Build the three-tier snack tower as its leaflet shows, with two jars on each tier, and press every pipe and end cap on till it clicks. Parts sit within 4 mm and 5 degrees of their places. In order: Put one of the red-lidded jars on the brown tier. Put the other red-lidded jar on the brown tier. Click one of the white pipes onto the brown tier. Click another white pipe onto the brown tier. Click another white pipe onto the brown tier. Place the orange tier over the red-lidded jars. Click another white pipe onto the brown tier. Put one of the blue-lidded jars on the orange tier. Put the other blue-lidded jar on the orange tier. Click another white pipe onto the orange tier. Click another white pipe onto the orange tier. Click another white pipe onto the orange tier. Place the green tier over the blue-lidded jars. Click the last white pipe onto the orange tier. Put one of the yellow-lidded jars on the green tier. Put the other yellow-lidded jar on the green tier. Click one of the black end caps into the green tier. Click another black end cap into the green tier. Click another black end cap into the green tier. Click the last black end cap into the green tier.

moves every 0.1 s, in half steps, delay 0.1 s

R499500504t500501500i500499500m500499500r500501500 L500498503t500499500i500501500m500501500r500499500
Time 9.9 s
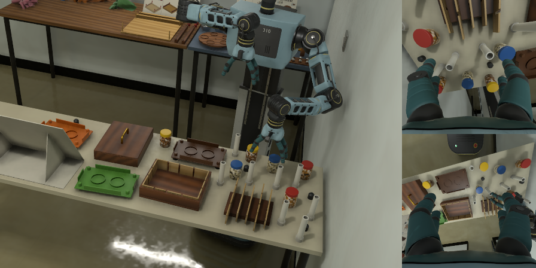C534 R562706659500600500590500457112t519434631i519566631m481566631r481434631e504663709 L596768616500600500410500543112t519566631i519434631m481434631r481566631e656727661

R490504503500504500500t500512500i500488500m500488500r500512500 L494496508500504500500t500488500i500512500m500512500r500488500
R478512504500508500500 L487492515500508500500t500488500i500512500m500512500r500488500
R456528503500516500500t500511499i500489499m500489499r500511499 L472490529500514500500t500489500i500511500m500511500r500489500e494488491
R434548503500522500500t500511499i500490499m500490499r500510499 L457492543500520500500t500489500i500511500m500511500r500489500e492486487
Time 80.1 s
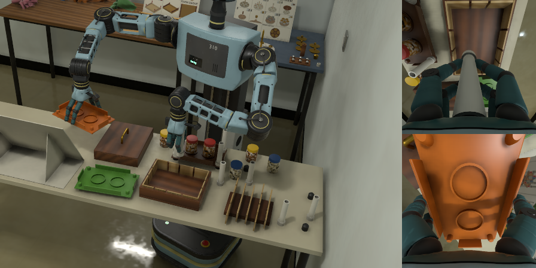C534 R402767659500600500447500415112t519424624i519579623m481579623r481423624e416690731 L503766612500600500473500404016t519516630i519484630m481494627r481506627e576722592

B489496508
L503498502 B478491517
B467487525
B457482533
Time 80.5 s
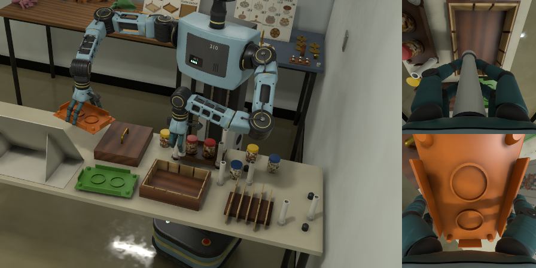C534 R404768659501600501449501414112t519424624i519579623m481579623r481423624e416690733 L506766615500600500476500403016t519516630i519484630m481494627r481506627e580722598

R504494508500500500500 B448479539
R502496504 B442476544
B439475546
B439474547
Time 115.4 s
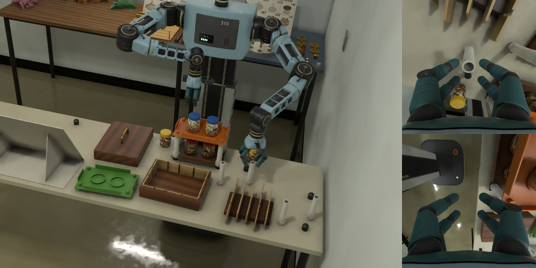C534 R517766703500600500481500402033t519475631i519525631m481524631r481475631e442697707 L582789624500600501400501492034t518525632i519475631m481475631r481525631e628712682

L499568504
L500548503t500493500i500506500m500506500r500494500
L500530503t500497499i500503499m500503499r500497499
L499518502t500494498i500509498m500509498r500491498
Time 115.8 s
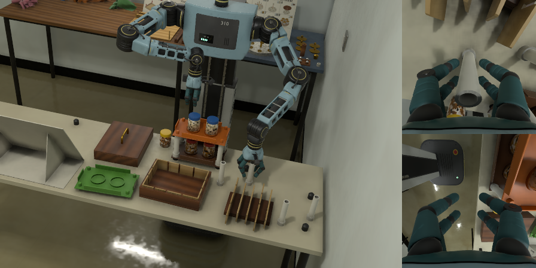C534 R517766703500600500481500402033t519475631i519525631m481524631r481475631e442697707 L582802624500600501400500492028t518522632i519478631m481478631r481523631e623717682

Lt500494500i500505500m500505500r500495500
Lt500496501
L500500503t500499501i500498501m500503501r500497501
L500500503t500499500i500502500m500501500r500499500
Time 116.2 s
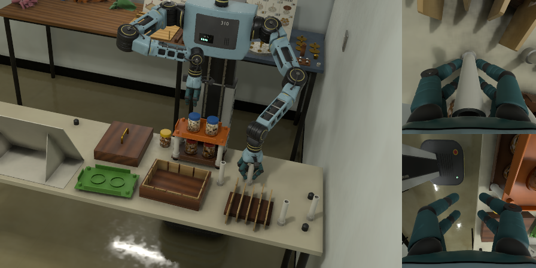C534 R517766703500600500481500402033t519475631i519525631m481524631r481475631e442697707 L582804624500600500400500492020t518518632i519482631m481483631r481517631e622718682

Lt500495498i500508498m500506498r500494498
Lt500491496i500514495m500511495r500489495
Lt500490496i500514494m500512495r500488495
Lt500490496i500515494m500510496r500490496
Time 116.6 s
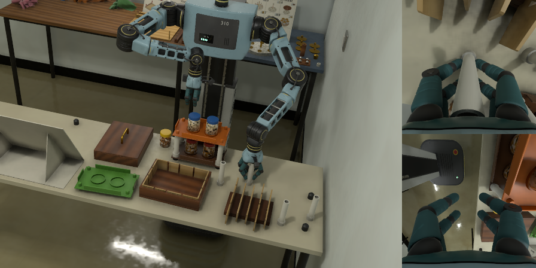C534 R517766703500600500481500402033t519475631i519525631m481524631r481475631e442697707 L582804624500600500400500492017t518516631i519483631m481491628r481510628e622718682

L499490502m500505498r500495498
L500476503
L501452506t500491497
L503428510
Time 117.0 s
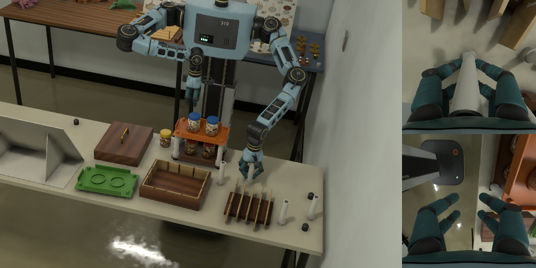C534 R517766703500600500481500402033t519475631i519525631m481524631r481475631e442697707 L582801625500600500400500492016t518516630i519483631m481494627r481507627e624717682

L505406521500502500500
L511394537500504500500
L513390558500508500500
L513394575502510501500
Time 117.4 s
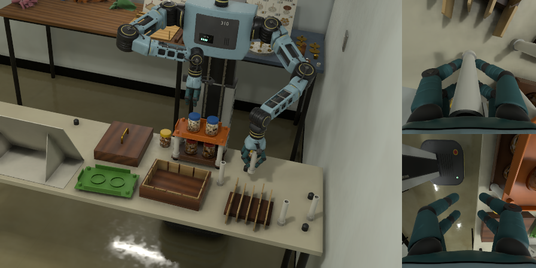C534 R517766703500600500481500402033t519475631i519525631m481524631r481475631e442697707 L583787628500600499400500493016t518516630i519483631m481494627r481507627e631712683

L509404589503512500500
L501412596503512500500
L489420602503512500500
L477428606503512500500
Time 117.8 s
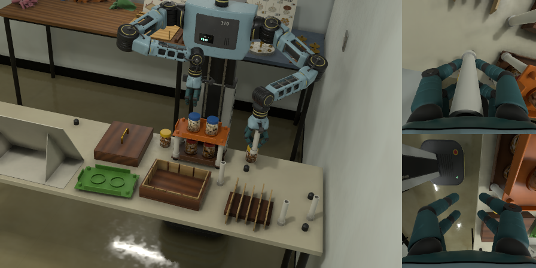C534 R517766703500600500481500402033t519475631i519525631m481524631r481475631e442697707 L585772642500600499400500500016t518516630i519483631m481494627r481507627e642705689

L462436607503512500500
L447444604503514500500
L428454599503514500500
L413464590503514500500
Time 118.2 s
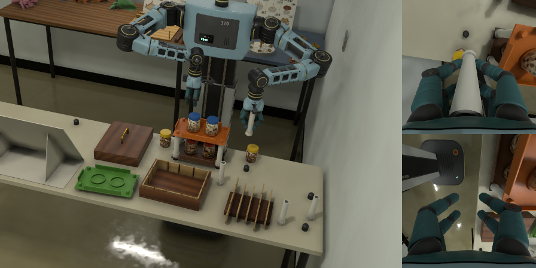C534 R517766703500600500481500402033t519475631i519525631m481524631r481475631e442697707 L578761659500600499400500507016t518516630i519483631m481494627r481507627e647702693

L404480577503512500500
L402498563503512500500
L416514546503512500500
L441526529502510501500e449520472
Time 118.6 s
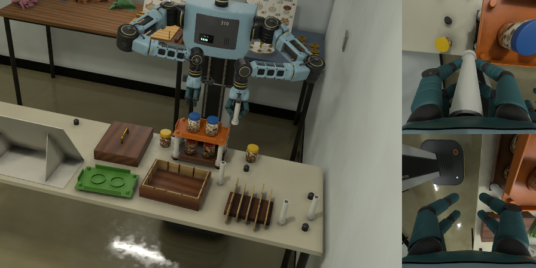C534 R517766703500600500481500402033t519475631i519525631m481524631r481475631e442697707 L563759671501600500401501514016t518516630i519483631m481494627r481507627e639705686

L465526515502508501500
L485518507
L495508504499502502500
hold
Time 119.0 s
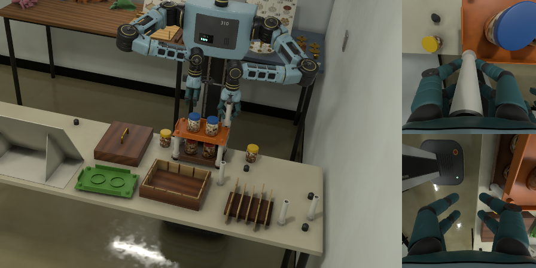C534 R517766703500600500481500402033t519475631i519525631m481524631r481475631e442697707 L557763673501600501402500518016t518516630i519483631m481494627r481507627e632708682

hold
hold
L499502502498500499500
L498506503497500498500
L498512503
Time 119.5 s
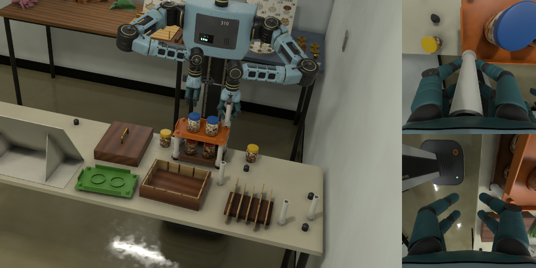C534 R517766703500600500481500402033t519475631i519525631m481524631r481475631e442697707 L557763673500600500402500518016t518516630i519483631m481494627r481507627e633708683

L498518503
L499520502
L500520503
L500514503
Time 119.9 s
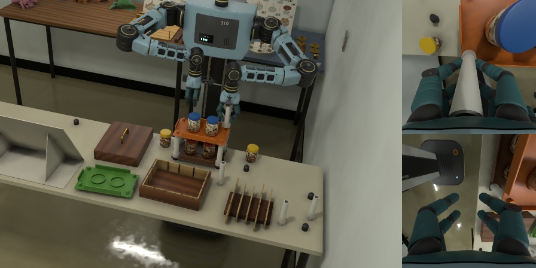C534 R517766703500600500481500402033t519475631i519525631m481524631r481475631e442697707 L557766673501600499402501518016t518516630i519483631m481494627r481507627e632709682

hold
hold
hold
L499510502i500516494
L499522502
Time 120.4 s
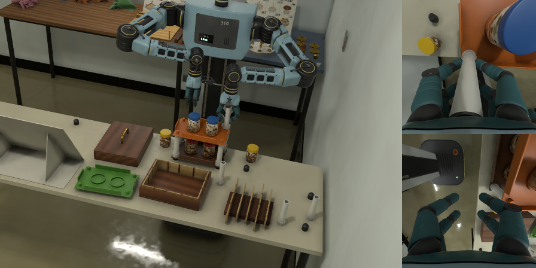C534 R517766703500600500481500402033t519475631i519525631m481524631r481475631e442697707 L557767673501600499402501518016t518516630i519483631m481494627r481507627e632710683

L499528502
L500526503
L500522503
hold
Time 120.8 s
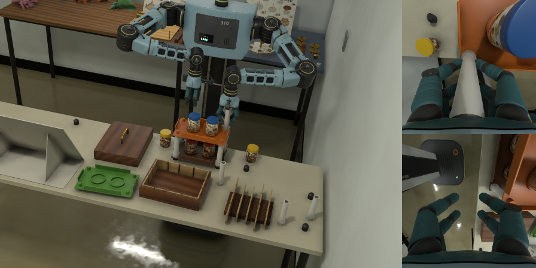C534 R517765703500600500481500402033t519475631i519525631m481524631r481475631e442697707 L556770673501600498402501518016t518515630i519483631m481494627r481507627e632711683

hold
hold
L502506501
L502496501
L502488501
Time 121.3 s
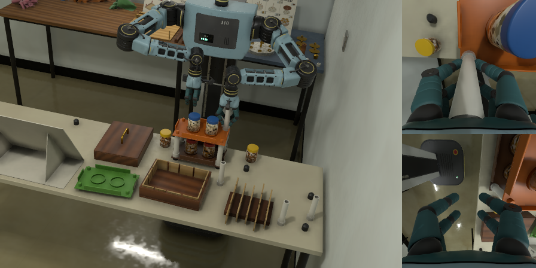C534 R517766703500600500481500402033t519475631i519525631m481524631r481475631e442697707 L556770673501600498402501518016t518515630i519483631m481494627r481507627e632711683

L500482503
hold
hold
Lt500490497i500515495
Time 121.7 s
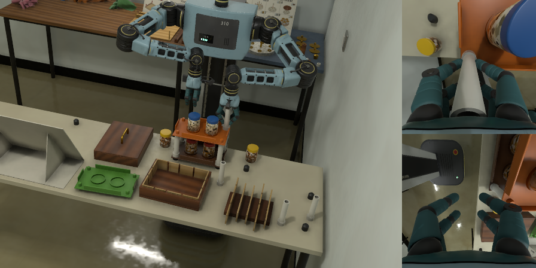C534 R517766703500600500481500402033t519475631i519525631m481524631r481475631e442697707 L557768673501600499402501518016t518516631i519484631m481494627r481507627e632710683

L500496503
R500500503
hold
L500502503
L500512503
